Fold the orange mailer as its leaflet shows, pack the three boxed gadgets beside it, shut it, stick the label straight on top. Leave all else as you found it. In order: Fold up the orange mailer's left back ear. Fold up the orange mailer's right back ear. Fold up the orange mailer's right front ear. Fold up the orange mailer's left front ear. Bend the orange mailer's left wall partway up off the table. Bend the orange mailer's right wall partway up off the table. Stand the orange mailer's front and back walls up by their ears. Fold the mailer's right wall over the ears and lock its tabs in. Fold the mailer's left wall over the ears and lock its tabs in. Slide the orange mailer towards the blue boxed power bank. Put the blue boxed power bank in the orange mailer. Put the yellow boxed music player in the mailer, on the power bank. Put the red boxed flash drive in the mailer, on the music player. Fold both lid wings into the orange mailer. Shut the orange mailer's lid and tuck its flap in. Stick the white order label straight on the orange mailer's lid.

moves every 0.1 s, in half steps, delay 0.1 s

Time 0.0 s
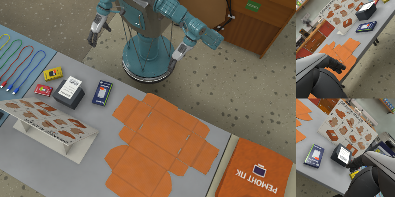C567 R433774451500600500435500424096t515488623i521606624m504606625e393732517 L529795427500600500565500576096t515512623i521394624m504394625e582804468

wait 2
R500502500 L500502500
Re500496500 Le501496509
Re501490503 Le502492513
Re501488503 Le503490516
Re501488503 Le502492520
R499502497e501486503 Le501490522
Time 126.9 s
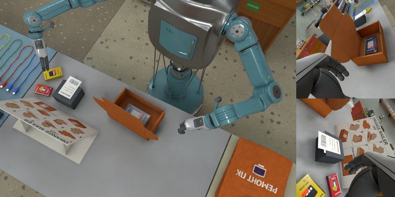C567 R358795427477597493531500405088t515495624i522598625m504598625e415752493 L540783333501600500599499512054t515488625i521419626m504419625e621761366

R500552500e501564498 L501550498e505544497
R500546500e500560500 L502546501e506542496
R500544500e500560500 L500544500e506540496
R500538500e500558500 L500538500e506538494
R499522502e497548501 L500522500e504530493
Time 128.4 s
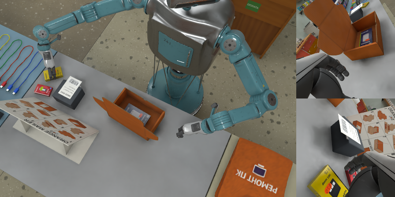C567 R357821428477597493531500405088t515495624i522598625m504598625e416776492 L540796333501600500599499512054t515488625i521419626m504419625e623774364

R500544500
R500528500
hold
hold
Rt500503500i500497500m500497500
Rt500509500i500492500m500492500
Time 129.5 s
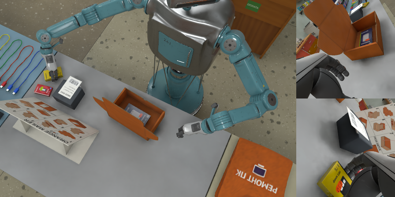C567 R357827428477597492531500405062t515508624i521585625m504585626e417778491 L540796333501600500599499512054t515488625i521419626m504419625e623774364

Rt500515499i500493500m500497499
Rt501519499i500490500m500494499
Ri500489500
R500498500t501518498i499486499m500491499
R500490500
R500478500
R500458500
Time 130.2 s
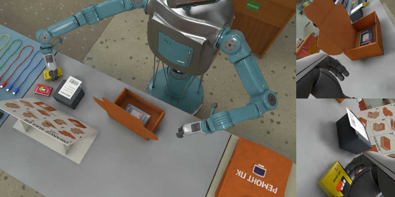C567 R358824428477597493531500405059t515510625i521584625m504584625e417777491 L540796333501600500599499512054t515488625i521419626m504419625e623774364

R500440500
R498426499
R500426500
R500452500
hold
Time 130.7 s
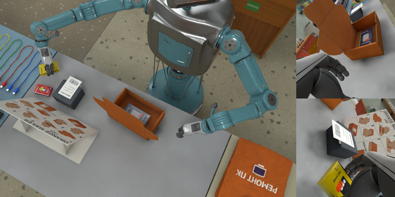C567 R358808428477597492531500405059t515510625i521584625m504584625e415772493 L540796333501600500599499512054t515488625i521419626m504419625e623774364

hold
hold
hold
hold
R544484483500492500500
R590470465500482500500t500519498i500488499
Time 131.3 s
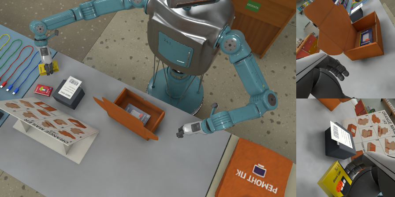C567 R361807426477597492533500406059t515510625i521584625m504584625e415772494 L540796333501600500599499512054t515488625i521419626m504419625e623774364

R613468460500478500500 L502500501
R613474458498480499500
R614482456498482499500
R614486456499482497500
R615488454501480498500
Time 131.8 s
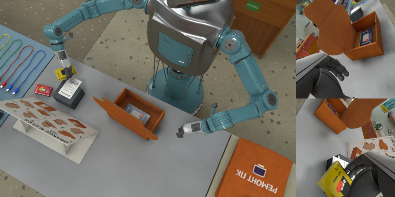C567 R391801415478597488549500413059t515510625i521584625m504584625e418777499 L540796333501600500599499512054t515488625i521419626m504419625e623774364

R615492453501480498500
R613494452500482500500
R612496449498482499500
R608496448499482497500
R607496446501480498500
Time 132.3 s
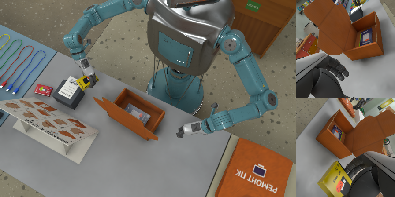C567 R421799401481597484563500423059t515510625i521584625m504584625e420782489 L540796333501600500599499512054t515488625i521419626m504419625e623774364

R608498444500480500500
R607500441498482499500
R605500439499482497500
R604500436501482498500
R601504433500484500500
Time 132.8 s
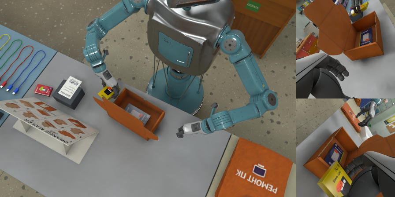C567 R449799385484597482576500435059t515510625i521584625m504584625e425786468 L540796333501600500599499512054t515488625i521419626m504419625e623774364

R601506433500484500500
R599506432498484499500
R593512432498486499500
R574538445500490500500
R550564464500494500500
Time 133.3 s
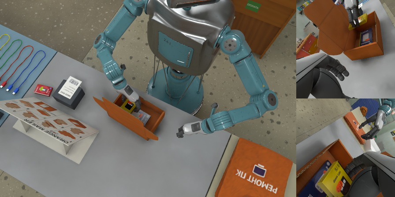C567 R475805366487597481584501446059t515510625i521584625m504584625e438787447 L540796333501600500599499512054t515488625i521419626m504419625e623774364

R523582482
R506586496
R500566500
R499542502
R500520500
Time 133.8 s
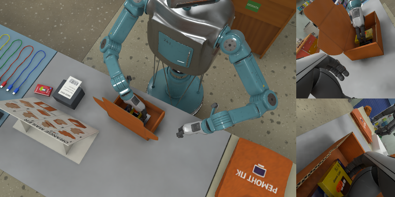C567 R477822365487597480584500446059t515510625i521584625m504584625e442794450 L540796333501600500599499512054t515488625i521419626m504419625e623774364

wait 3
R497502501t500510500i500494500m500496500
Rt501500500i500500501m500500501
R498500499t500499500i500501500m500501500
R500496500t500499500i500502500m500502500
R500480500t500499500i500502499m500502499
